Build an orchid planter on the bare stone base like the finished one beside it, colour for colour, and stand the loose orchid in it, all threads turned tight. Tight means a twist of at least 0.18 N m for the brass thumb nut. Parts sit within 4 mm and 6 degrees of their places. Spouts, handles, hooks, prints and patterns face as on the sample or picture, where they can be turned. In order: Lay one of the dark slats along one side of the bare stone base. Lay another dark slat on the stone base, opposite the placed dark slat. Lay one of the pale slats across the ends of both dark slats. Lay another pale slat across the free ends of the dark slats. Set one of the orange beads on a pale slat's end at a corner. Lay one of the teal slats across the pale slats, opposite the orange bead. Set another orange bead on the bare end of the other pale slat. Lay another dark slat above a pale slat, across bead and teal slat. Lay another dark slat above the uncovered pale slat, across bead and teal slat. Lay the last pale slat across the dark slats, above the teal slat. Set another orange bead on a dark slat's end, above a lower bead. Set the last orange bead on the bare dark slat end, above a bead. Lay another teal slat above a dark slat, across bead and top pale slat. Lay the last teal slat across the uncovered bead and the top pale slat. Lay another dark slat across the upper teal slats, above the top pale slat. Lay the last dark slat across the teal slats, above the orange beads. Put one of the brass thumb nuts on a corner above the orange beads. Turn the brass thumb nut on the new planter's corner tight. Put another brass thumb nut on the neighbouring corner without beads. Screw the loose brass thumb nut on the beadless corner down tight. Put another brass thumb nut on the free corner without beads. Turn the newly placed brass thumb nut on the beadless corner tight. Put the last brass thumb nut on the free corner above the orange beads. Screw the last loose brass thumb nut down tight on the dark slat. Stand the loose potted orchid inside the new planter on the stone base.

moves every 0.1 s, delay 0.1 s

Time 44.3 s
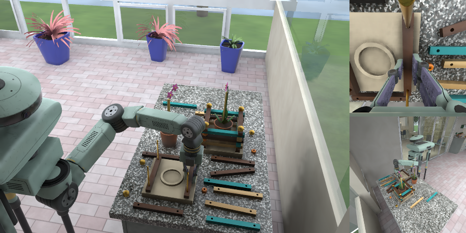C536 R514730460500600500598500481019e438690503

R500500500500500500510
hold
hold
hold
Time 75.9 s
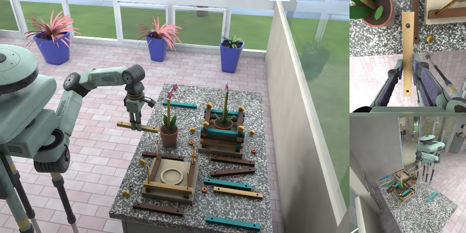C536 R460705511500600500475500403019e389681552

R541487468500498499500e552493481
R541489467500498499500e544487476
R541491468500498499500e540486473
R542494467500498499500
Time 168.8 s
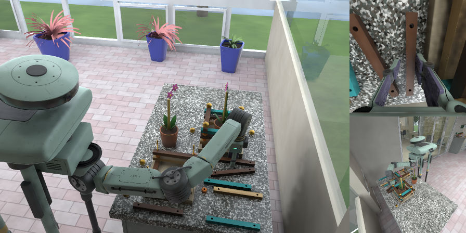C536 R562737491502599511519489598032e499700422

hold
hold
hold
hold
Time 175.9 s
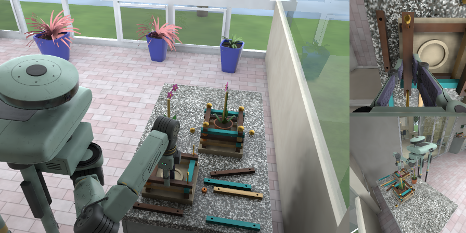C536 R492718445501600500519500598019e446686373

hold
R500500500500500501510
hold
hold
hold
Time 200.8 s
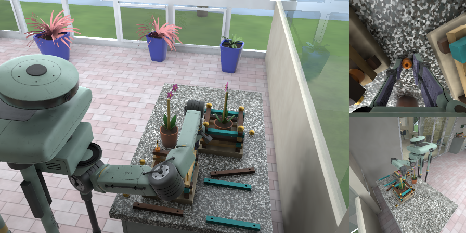C536 R519737500500600500435500424020e492687415

hold
hold
hold
R500499500
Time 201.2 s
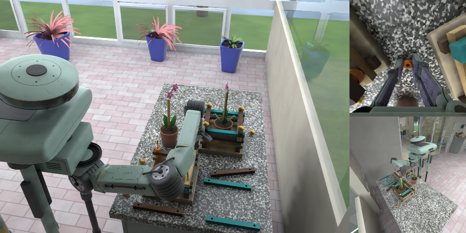C536 R519737500500600500435500424019e492687415

R500492500
R500483500
R497473500
R492464499
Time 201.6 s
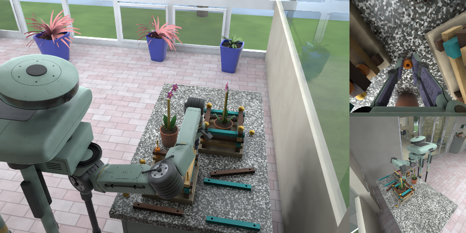C536 R519733500500600500435500424019e492685415

R485459498
R480458497e490482500
R477463492e489486495
R476470485
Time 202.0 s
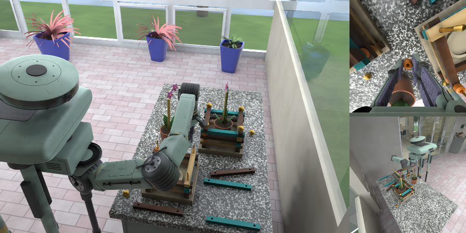C536 R513717500500600500435500424019e488678415

R473477476
R470482468
R469486462
R468488458e477505463
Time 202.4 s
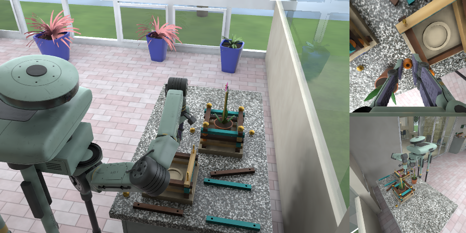C536 R499705488501600500435501424019e480673407

R468490457e476509464
R469492457e475511466
R469493457e474512467
R469493457e471512467
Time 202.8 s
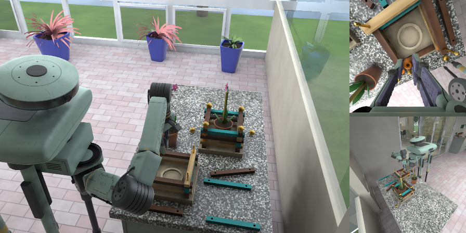C536 R487701473501600500435501424019e469677392

R472494461e462504470
R475495465e459501473
R481496474e464499481
R488498482e470497487
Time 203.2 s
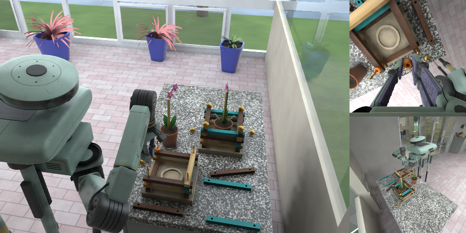C536 R474699456501600500435501424019e453679379

R494500490e481497493
R497500496
hold
hold
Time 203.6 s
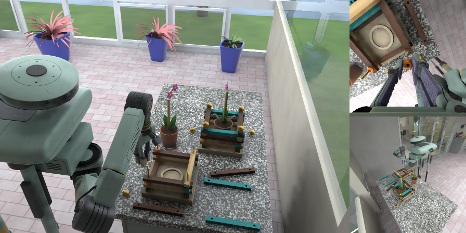C536 R470698451500600500435500424019e444679376

R504500497
R508501493
R509502493e497503497
R506502495e492498498
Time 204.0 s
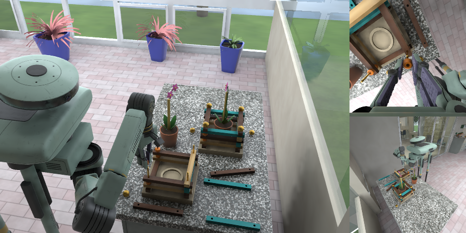C536 R473698449499600500435500424019e444680375

R503504498e490496498
R501506500e490496498
R500507500e493499498
R500507500
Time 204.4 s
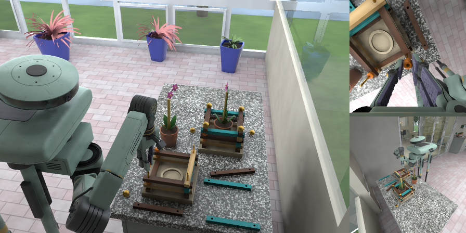C536 R474700449500600500435500424019e441678375

R500506500
R500505500
R500504500
R500503500
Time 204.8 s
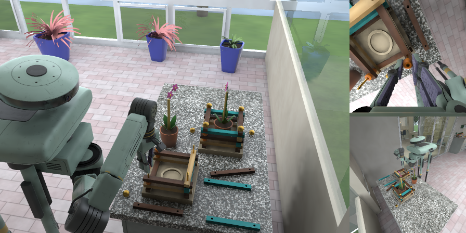C536 R474703449500600500435500424019e440679374

hold
hold
hold
R500510500
R500520500
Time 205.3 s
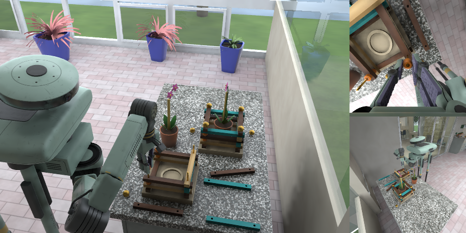C536 R474703449500600500435500424019e440680374

R500525500
R500523500
R500516500
R500508500
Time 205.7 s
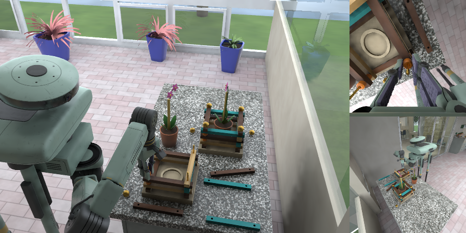C536 R474713449500600500435500424019e440684372

hold
hold
R500501500500500500516
hold
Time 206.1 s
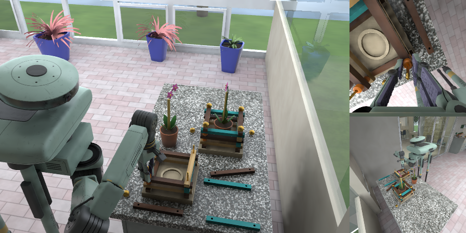C536 R474715449500600500435500424019e439685371

hold
hold
hold
hold
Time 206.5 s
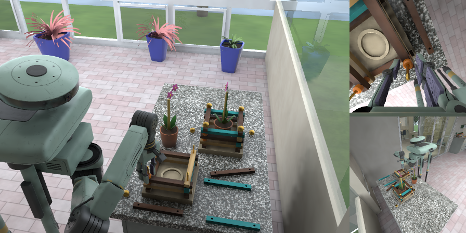C536 R474715449500600500435500424035e439685371

R500495500
R500487500
R500478500
R500469500e503487507
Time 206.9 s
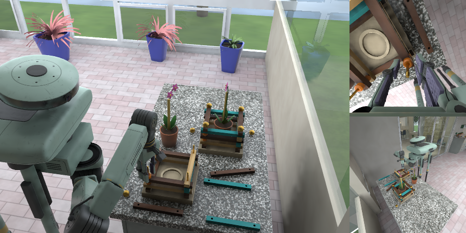C536 R474712449500600500435500424035e439684372

R502467499500499500500
R505471496
R512481492500497500500
R520490487500496500500e499497501
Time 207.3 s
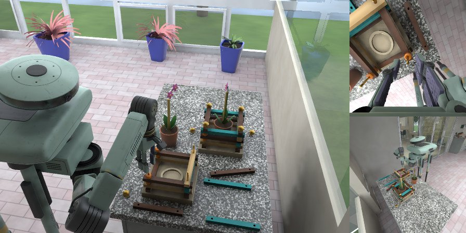C536 R475699448500600500436500423035e440678375

R529500481500494500500e494498499
R536507476500493500500e492498498
R541513474500492500500e501507497
R544517473500491499500e504508498
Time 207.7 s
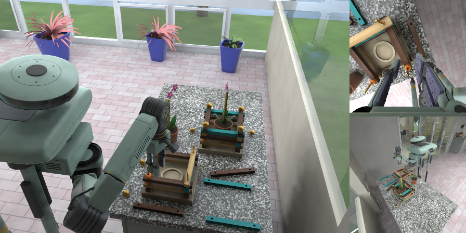C536 R484697441500600500441500419035e439678374

R546520474500491499500e507507499
R546520476499491499500e513508500
R548521480499491499500e520511502
R549522483499491499500e518503506
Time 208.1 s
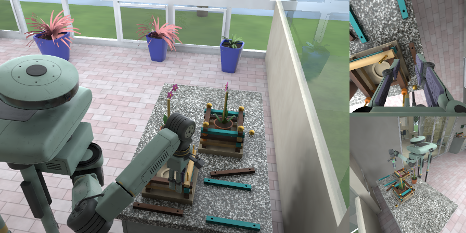C536 R502704430499600501452500412035e443681374

R550523485500491499500e519502508
R549522486500491498500e525508509
R550523487500491498500
R549522488499491499500
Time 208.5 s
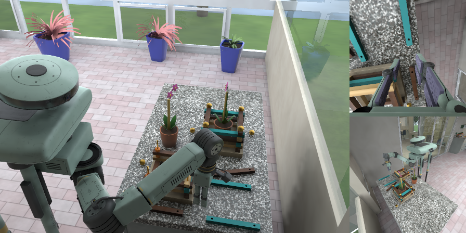C536 R523714422499600500464500407035e453684377

R545520489499492499500
R540518491500493499500
R532514493500494498500
R523510495500496498500
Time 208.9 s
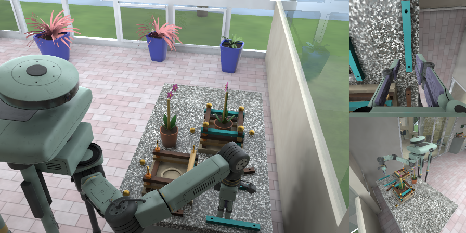C536 R542722416499600500476500403035e465689382

R513506497499498499500
hold
hold
hold
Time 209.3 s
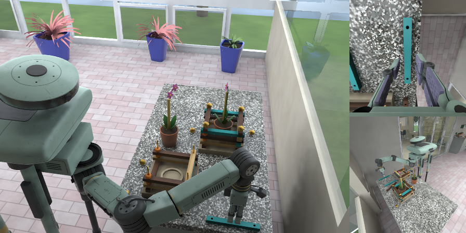C536 R551726413499600500481500402035e469691384

R500510500
R501519500
R501523500
R500521500501499500500
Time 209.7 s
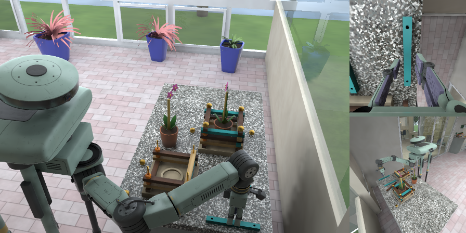C536 R551729413500600499481499402035e469693383

R500516501
R500510501500500500500
R500505500
hold
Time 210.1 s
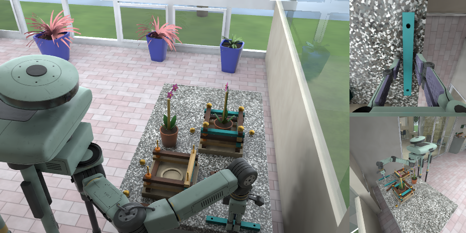C536 R551737414500600500482500402035e469696382

hold
hold
R500500500500500500465
hold
hold
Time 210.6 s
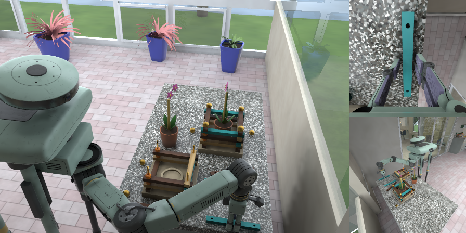C536 R551738413500600500482500402034e469696382

hold
hold
hold
hold
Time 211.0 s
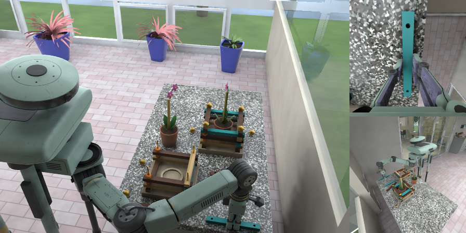C536 R551738413500600500482500402019e469696382

hold
R500496500
R500488500
R499479501
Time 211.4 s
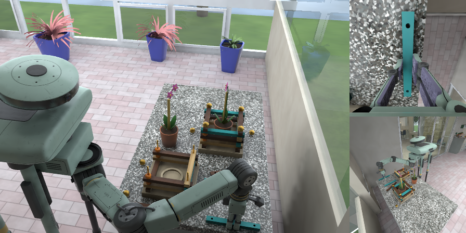C536 R551737413500600500482500402019e469696382

R496472501
R489467503
R478466506
R469467510
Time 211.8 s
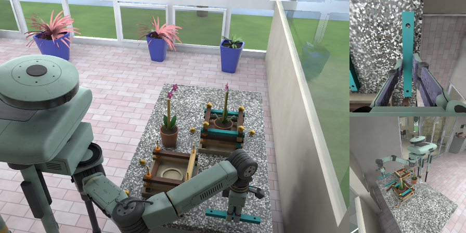C536 R549726414500600500482500402019e468690383

R462470511
R458473512e478489490
R455475513
R454476515
